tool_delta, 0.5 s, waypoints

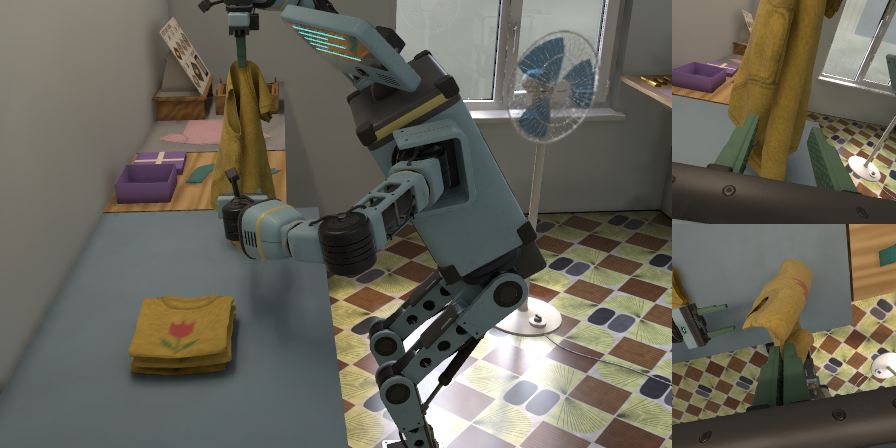R -229 364 1821, 0 100 0, -6 0 100, 2. L -215 645 1660, -5 9 99, 100 1 5, 51. Base. Camera 853, 0 40 92, 100 0 0

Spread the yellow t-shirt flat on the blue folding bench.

R500500500500500500501 L551498518500504500490 B500500500
